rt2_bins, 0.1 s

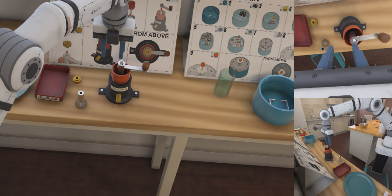R 516 -516 186, 0 0 -100, -35 -94 0, 40. Camera -305 -253 1055, 57 -28 -78, -31 -94 11

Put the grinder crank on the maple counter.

0 128 127 128 128 128 115 162
